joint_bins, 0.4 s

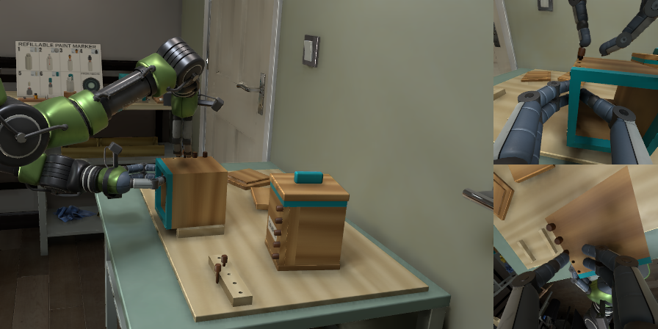R joints -20 27 87 37 -75 136, 628 72 987, 8 20 -98, -38 -90 -22, 19, tips 0 -18 145, 12 18 146, -12 18 146. L joints -15 -11 88 119 -24 -32, 589 96 912, 100 8 0, 8 -100 -1, 5, tips 0 11 143, 12 -11 145, -12 -11 145. Torso joints 661. Base. Camera 312 -1055 1296, 37 89 -28, 93 -37 6

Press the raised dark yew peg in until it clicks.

128 127 123 129 133 124 40 128 127 129 128 128 128 128 128 128 128 128 128 128 128 128 0 128 128 128 128 128 128 128 128 128 128 128 128 128
